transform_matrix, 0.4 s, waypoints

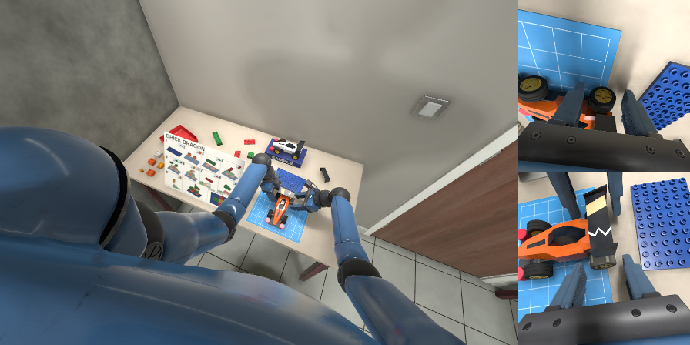R 536 40 30, 0 66 -75, 100 1 0, 54. L 535 140 30, 0 -34 -94, 100 0 0, 54. Base. Camera 95 29 892, 50 23 -83, 41 -91 0
right matrix: -0.004 1.000 -0.004 0.536 0.750 0.006 0.661 0.040 0.661 0.000 -0.750 0.030; gripper: 0.054
left matrix: -0.001 1.000 -0.002 0.535 0.941 0.000 -0.340 0.140 -0.340 -0.002 -0.941 0.030; gripper: 0.054
base: 0.000 0.000 0.000

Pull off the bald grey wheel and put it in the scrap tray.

right matrix: -0.005 1.000 -0.004 0.535 0.750 0.006 0.661 0.044 0.661 0.001 -0.750 0.024
left matrix: -0.001 1.000 -0.001 0.535 0.941 0.001 -0.339 0.138 -0.339 -0.001 -0.941 0.021
